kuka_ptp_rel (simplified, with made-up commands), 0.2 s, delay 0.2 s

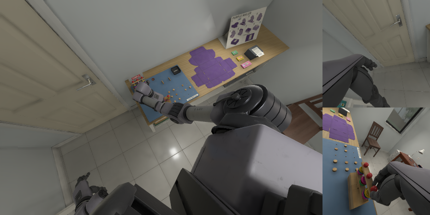R joints 21 1 52 -10 -109 163, 383 -336 984, -1 0 -100, -96 -29 1, 13, tips 15 33 124, 22 62 125, 5 60 125, -12 43 56, -28 40 51. L joints -14 6 128 4 -77 4, 390 290 1165, 0 0 -100, -100 0 0, 96, tips 15 12 123, 26 -105 124, 5 -106 125, -16 -106 122, -40 -102 103. Torso joints 776. Base. Camera 187 -45 1861, 16 -27 -95, -86 -51 0

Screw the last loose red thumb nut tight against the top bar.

R: PTP_REL {A1 -5.84, A2 -2.41, A3 5.87, A4 -12.36, A5 8.06, A6 -19.13}
R: GRIP(21.3)
R: SET_thumb({thumb_x 0.1, thumb_y -2.1, thumb_z 0.0})
R: SET_index({index_x 0.0, index_y 2.4, index_z 0.0})
R: SET_middle({middle_x 0.0, middle_y 1.3, middle_z 0.2})
L: PTP_REL {A1 0.05, A2 -0.04, A3 -0.03, A4 -0.02, A5 0.00, A6 -0.03}
